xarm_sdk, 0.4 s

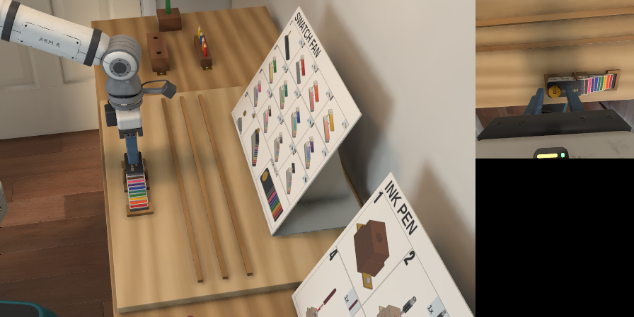R 534 56 64, 0 0 -100, 29 -96 0, 44. Camera 861 -1154 1003, -7 79 -61, 100 9 0
arm.set_servo_cartesian([533.6, 56.3, 63.9, -179.8, 0.0, 17.0])
arm.set_gripper_position(338)

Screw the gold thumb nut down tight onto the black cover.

arm.set_servo_cartesian([532.5, 55.9, 81.5, -179.9, -0.1, 17.0])
